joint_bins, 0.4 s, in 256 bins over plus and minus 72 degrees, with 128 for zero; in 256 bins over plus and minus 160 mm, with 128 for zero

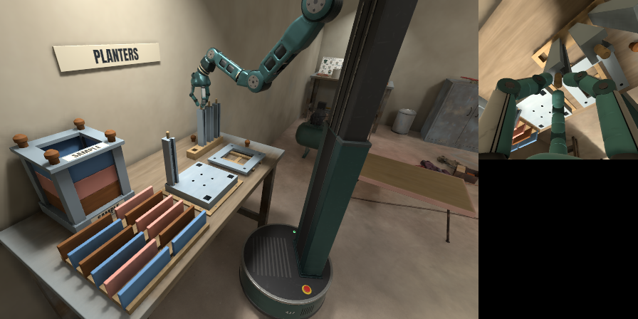R joints 35 32 81 20 -77 151, 532 -272 1043, 0 0 -100, -100 8 0, 19, tips 0 -18 153, 14 8 153, -16 9 153. Torso joints 844. Base. Camera 301 893 1398, 1 -87 -50, -100 -5 6

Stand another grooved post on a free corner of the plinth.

128 127 124 128 132 126 0 128 132 128 124 126 128 134 125 128 128 128 128 128
